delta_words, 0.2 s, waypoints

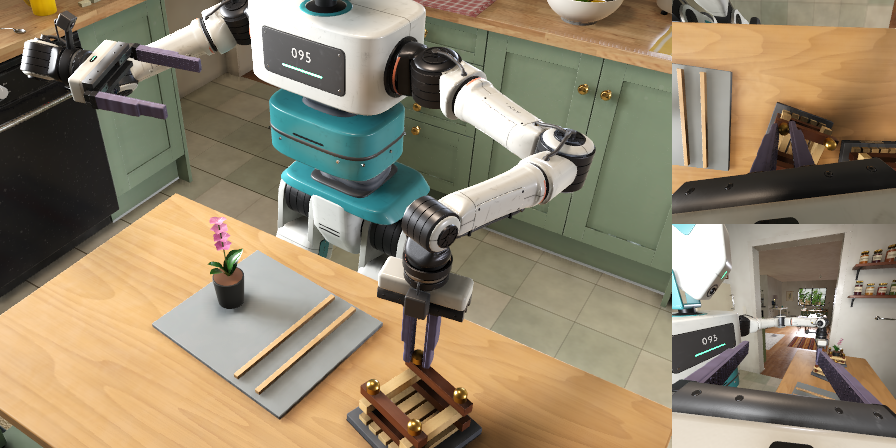R -273 570 1111, 96 7 -27, -28 13 -95, 128. L 122 857 766, 0 100 0, 91 0 -41, 20. Base. Camera 952, 0 61 79, 100 1 0

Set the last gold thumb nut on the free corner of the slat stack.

R right 0 L left 1 down 1 away 1 cw 7 open 11 B500500500
